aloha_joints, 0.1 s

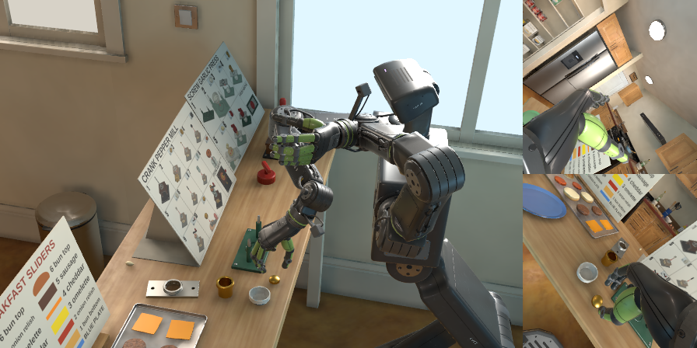R joints 94 -3 -96 114 54 -89 101, 338 134 61, 0 0 -100, 95 31 0, 41, tips 15 19 125, 24 75 126, 7 75 125, -10 40 66, -21 39 59. L joints 9 147 53 140 -108 109 16, 321 254 536, 98 12 17, 13 -99 -9, 96, tips 15 12 123, 21 -106 124, 4 -106 125, -13 -107 122, -28 -104 102. Torso joints 397. Base. Camera 156 1522 1291, 13 -82 -56, -99 -16 1
[0.152, 2.562, 0.920, 2.441, -1.893, 1.906, 0.283, 1.00, 0.015, 0.012, 0.123, 0.021, -0.106, 0.124, 0.004, -0.106, 0.125, -0.013, -0.107, 0.122, -0.028, -0.104, 0.102, 1.633, -0.050, -1.674, 1.989, 0.945, -1.558, 1.762, 0.43, 0.015, 0.019, 0.125, 0.024, 0.075, 0.126, 0.007, 0.075, 0.125, -0.010, 0.040, 0.066, -0.021, 0.039, 0.059, 0.397, 0.000, 0.000, 0.000]

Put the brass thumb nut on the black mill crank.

[0.152, 2.562, 0.920, 2.441, -1.893, 1.906, 0.283, 1.00, 0.015, 0.012, 0.123, 0.021, -0.106, 0.124, 0.004, -0.106, 0.125, -0.013, -0.107, 0.122, -0.028, -0.104, 0.102, 1.633, -0.048, -1.674, 1.993, 0.945, -1.560, 1.765, 0.42, 0.015, 0.019, 0.125, 0.024, 0.075, 0.126, 0.007, 0.075, 0.125, -0.010, 0.040, 0.065, -0.022, 0.039, 0.059, 0.397, 0.000, 0.000, 0.000]
